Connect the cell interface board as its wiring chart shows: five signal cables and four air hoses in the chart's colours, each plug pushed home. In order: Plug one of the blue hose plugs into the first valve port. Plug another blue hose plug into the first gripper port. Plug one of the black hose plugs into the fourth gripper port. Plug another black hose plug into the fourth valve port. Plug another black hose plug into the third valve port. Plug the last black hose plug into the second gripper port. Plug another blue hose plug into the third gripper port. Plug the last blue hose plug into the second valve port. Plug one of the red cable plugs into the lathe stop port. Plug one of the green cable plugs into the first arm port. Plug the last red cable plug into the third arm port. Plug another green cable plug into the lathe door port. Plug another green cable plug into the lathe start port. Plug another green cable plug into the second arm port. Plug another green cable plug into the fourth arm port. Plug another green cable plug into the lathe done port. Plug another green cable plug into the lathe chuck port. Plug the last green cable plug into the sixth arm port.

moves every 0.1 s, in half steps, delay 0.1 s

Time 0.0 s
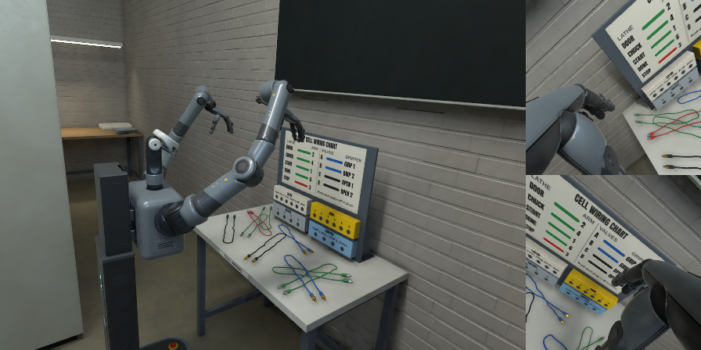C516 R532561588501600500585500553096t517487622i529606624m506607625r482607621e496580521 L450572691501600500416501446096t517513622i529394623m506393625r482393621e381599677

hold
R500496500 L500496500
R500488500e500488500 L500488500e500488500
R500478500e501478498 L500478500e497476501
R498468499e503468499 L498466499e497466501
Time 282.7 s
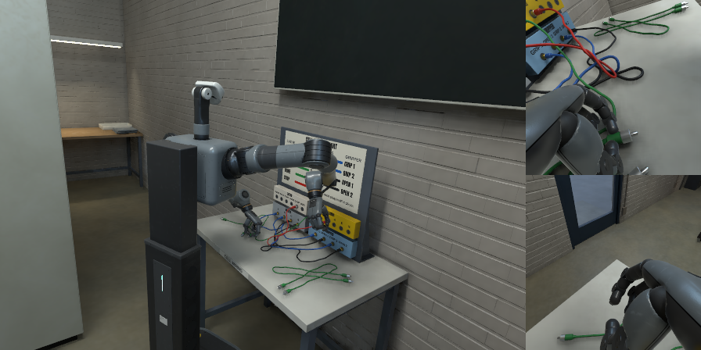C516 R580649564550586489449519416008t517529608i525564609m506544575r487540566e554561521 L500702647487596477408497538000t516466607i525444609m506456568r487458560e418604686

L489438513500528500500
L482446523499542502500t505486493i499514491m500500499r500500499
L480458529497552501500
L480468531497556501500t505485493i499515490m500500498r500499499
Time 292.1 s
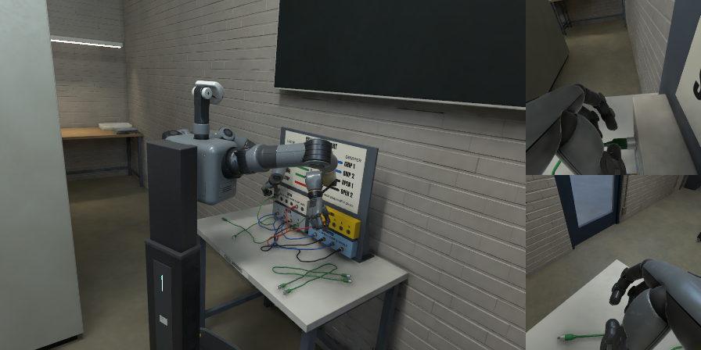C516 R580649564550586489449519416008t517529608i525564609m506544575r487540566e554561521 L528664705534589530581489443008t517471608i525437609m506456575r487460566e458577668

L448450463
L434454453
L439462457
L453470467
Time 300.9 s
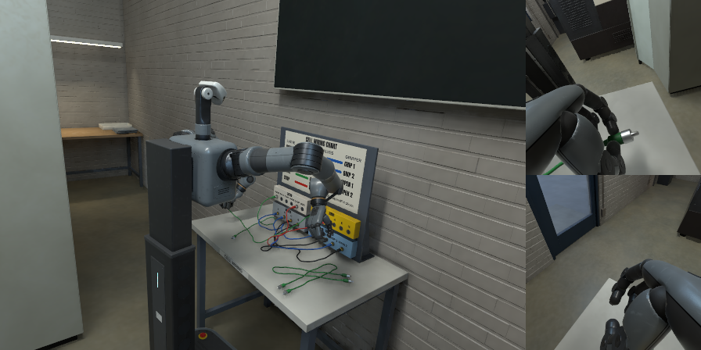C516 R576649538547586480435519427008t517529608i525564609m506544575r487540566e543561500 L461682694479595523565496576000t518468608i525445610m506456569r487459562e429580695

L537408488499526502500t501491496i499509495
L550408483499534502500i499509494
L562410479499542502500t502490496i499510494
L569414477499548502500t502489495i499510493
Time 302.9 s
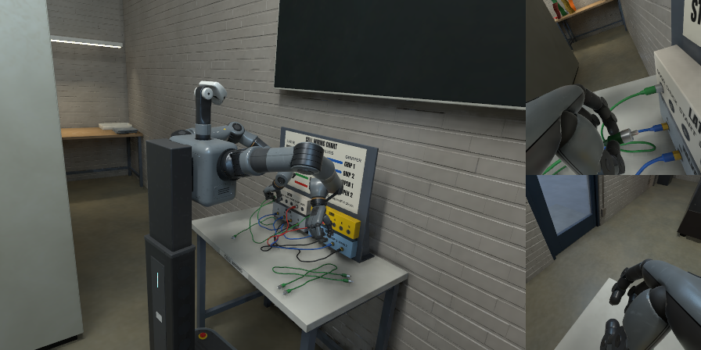C516 R576649538547586480435519427008t517529608i525564609m506544575r487540566e543561500 L530664678520596522579498438000t517467608i525445610m506455564r486457557e470570669

L509520510t504480489i499519485m500500499
Lt504482490i499518486
Lt503484491i499516488
Lt502488494i499513491m500500499r500500499
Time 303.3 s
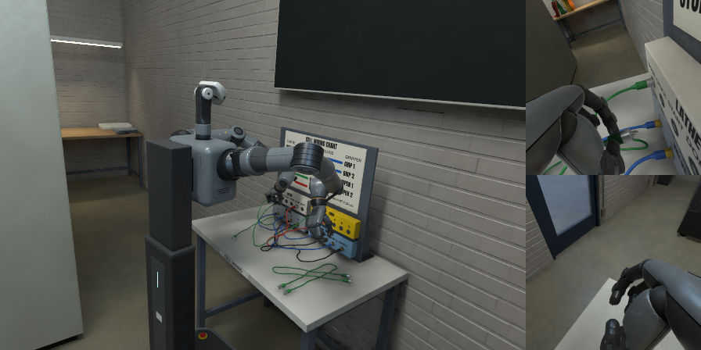C516 R576649538547586480435519427008t517529608i525564609m506544575r487540566e543561500 L532668680520595522579498438000t517467608i525445610m506455564r486457557e472575668

L503500503500502500500t502491496i499510493
L515504512497506501500
L526506523496508505500
L532506527496508505500
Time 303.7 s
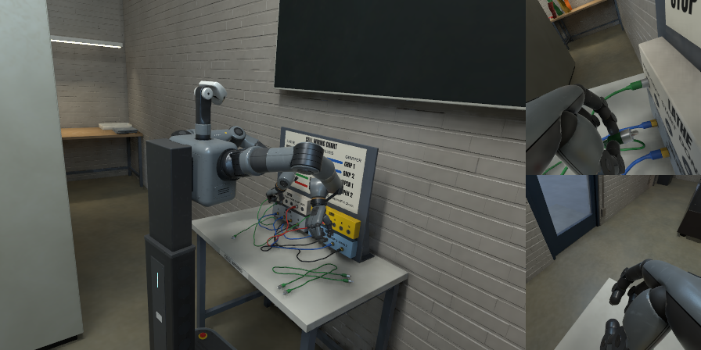C516 R576649538547586480435519427008t517529608i525564609m506544575r487540566e543561500 L534668682520596520577497436000t517467608i525445610m506455563r486457556e472575668

L532506527495508502500t502489495i499511492
L528504522497506501500t503487494i499513491
L520500516t503486493i499515490
L512496509503496493500t504484491i499516488
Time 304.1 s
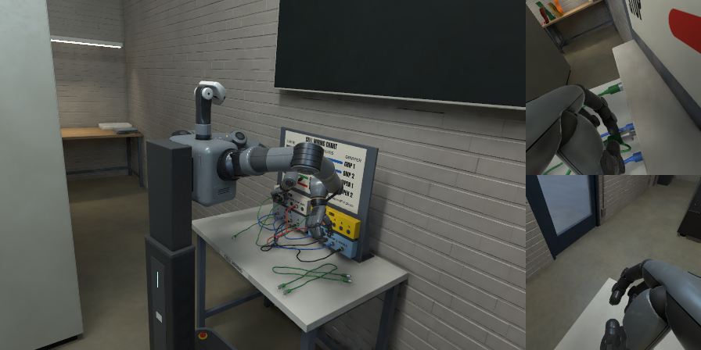C516 R576649538547586480435519427008t517529608i525564609m506544575r487540566e543561500 L540670687518597517574498433000t517467608i525445610m506455563r486457556e474580665

L505496504508492484500t503486493i499515490
L504494501510488480500t504484492i499516488
L504492501509488478500t505482491i499518487
L504490501509488478500t505480489i499520485
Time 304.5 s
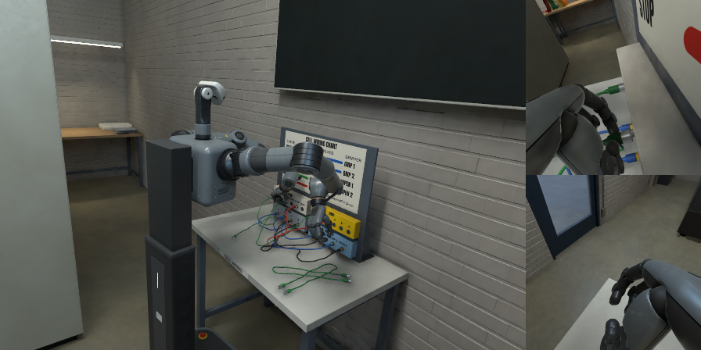C516 R576649538547586480435519427008t517529608i525564609m506544575r487540566e543561500 L541669687527594523578493437000t516466608i525445610m506455563r486457556e474580665

L501488503508488479500
L501490503505492487500
hold
hold
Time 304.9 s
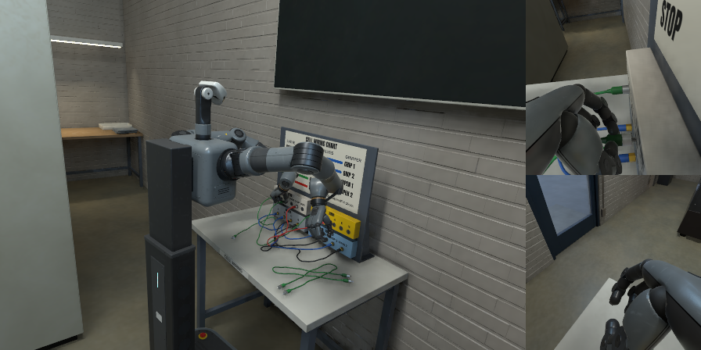C516 R576649538547586480435519427008t517529608i525564609m506544575r487540566e543561500 L541668688535589528581486442000t514466608i525445610m506455563r486457556e473577667

hold
L507494503
L513494505
L517494506
L518496509
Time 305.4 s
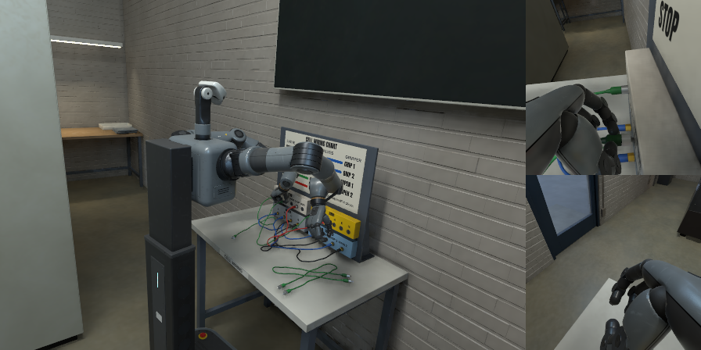C516 R575649538547586480435519427008t517529608i525564609m506544575r487540566e543561501 L542668688535589529581487443000t514466608i525445610m506455563r486457556e473578666

L518496509t510481489
L519496507
L517496506
hold
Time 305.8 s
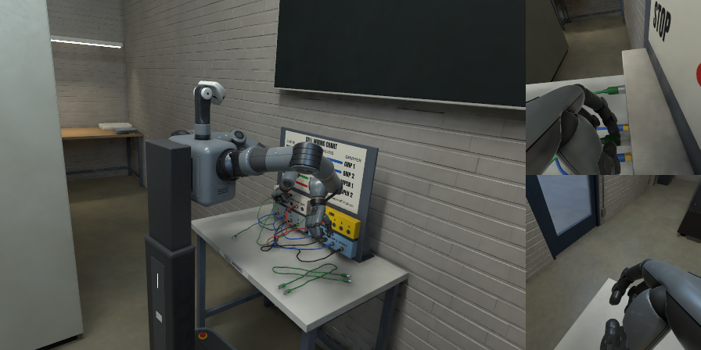C516 R575649538548586480435519427008t517529608i525564609m506544575r487540566e543561501 L543668689535589529581487443000t513465608i525445610m506455563r486457556e474579665

hold
L507496503
L502496501
L498498499
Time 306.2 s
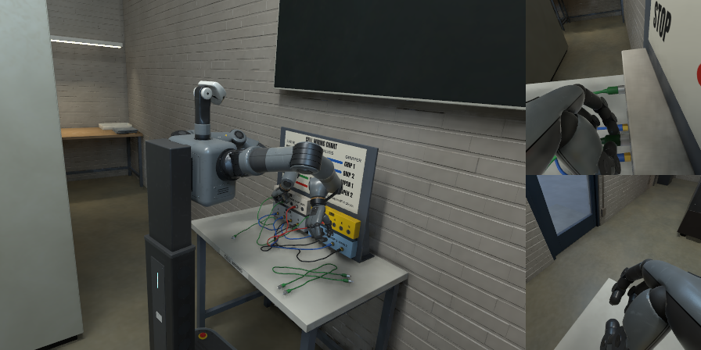C516 R575649538547586480435519427008t517529608i525564609m506544575r487540566e543561501 L543668689535589529581486442000t513465608i525445610m506455563r486457556e473579665

L497498497
hold
L496496499t511480488i499520484
R500500500
hold
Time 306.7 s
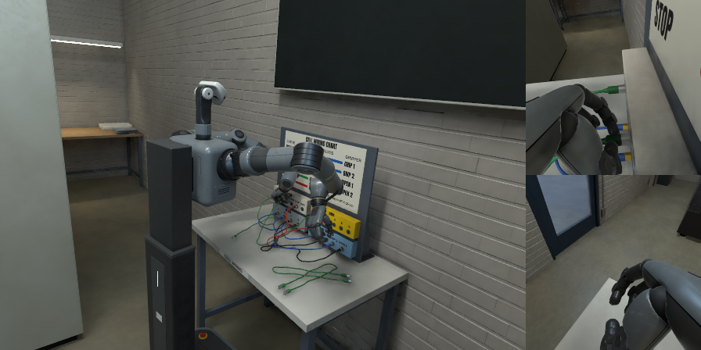C516 R576649538547586480435519427008t517529608i525564609m506544575r487540566e543561500 L543668689536589528580486442000t514466608i525445610m506455563r486457556e473578666

Rt500497500i500503500 L498496499502498501500t508484492i499516489
R498498499 Lt503494498i500506497
Ri500503500 Lt500501500i500499500
Lt500501500
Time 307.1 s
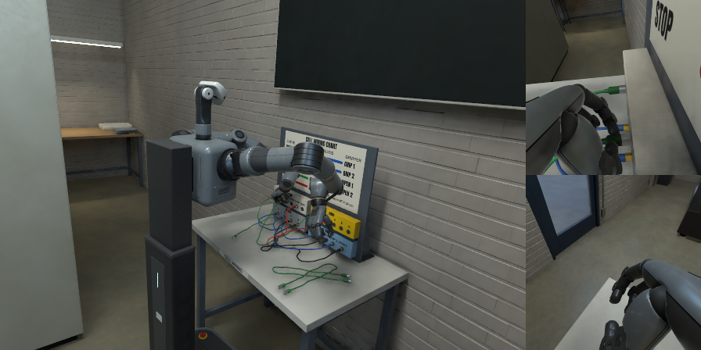C516 R576649538547586480435519427012t517526608i526566609m506544575r487540566e543561501 L543668688535589529581487443000t514466609i525445611m506455563r486457556e473578666

Lt500502499i500498499
Lt500503500i500497500
Lt501505500i501493500m500501502r500501502
R498500499 Lt502504500i501493500m500501506r500501505
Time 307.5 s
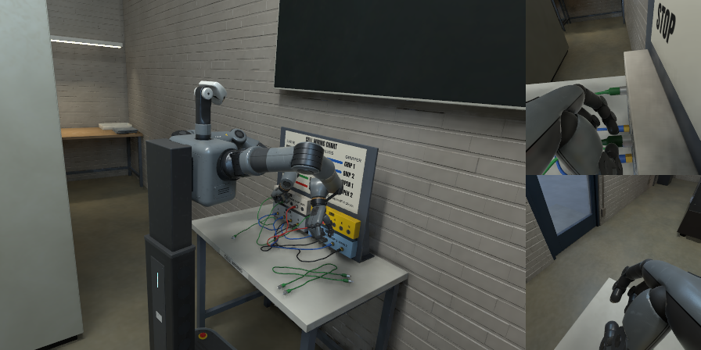C516 R576649538547586480435519427013t517526608i526567609m506544575r487540566e543561501 L543668689535589530581487443004t514469608i525442610m506455563r486457556e473578666

R499500497 L501500498t502501499i500495499r500501505
Lm500500506r500501505
Li500500499m500500506r500501505
Lt501500500m500500505r500501505
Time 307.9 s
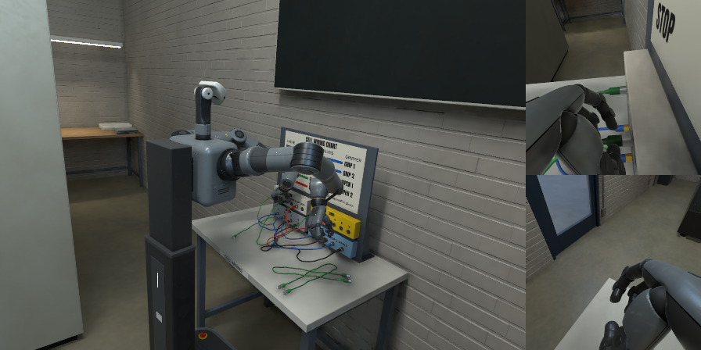C516 R576649538547586480435519427013t517526608i526567609m506544575r487540566e543561500 L543668688535589530581487443009t516471608i525436609m506456570r487459562e473578666

R496500505
R478500524499508502500 L500498500m500500502
R458500548501516503500 L498494499
R440502573502522505500 L494484498
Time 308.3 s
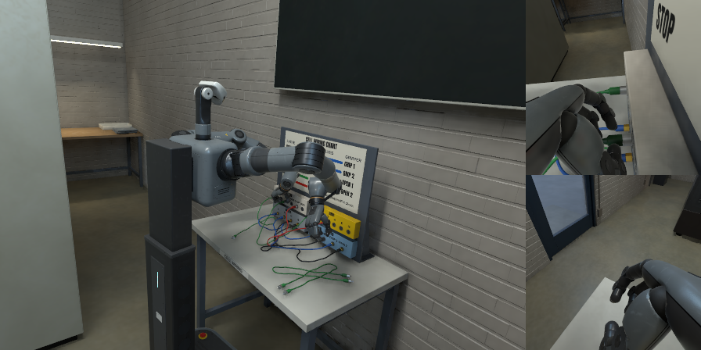C516 R573649541546586478432518429013t517526608i526567609m506544575r487540566e544561502 L543668688535589530581487443009t517471608i525436609m506456575r487459566e473578666

R428502588502528505500 L490472494
R421502594502530505500 L478460485
R419504593503530508500e542502580 L464452476
R419504593503530508500 L445448464
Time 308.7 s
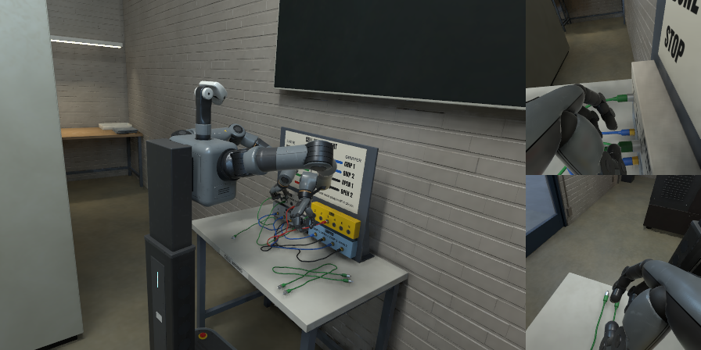C516 R557650560538588470418517445013t517526608i526567609m506544575r487540566e554561516 L539661686535589529581487443008t517471608i525436609m506456575r487459566e471572668

R421506594504530506500 L428454459501496498500
R419510593504530506500 L412464477503482493500e461442524
R421512594504530506500 L406474500506468490500
R422518592504530506500 L407486524507460488500
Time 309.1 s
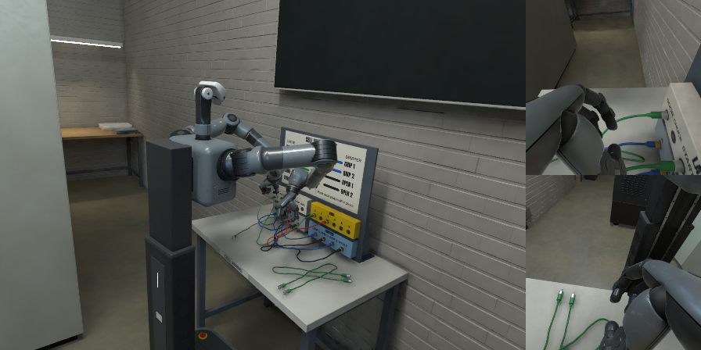C516 R540651580527590465408514465013t517526608i526567609m506544575r487540566e562563535 L523652680537586534585484449008t517471608i525437609m506456575r487459566e464559673

R424522593506530507500 L415494538508456484500
R424526593507530505500 L418500546508452484500
R422530590507530505500e501528575 L418500546508450486500
R423534588507530505500 L416500545505450487500
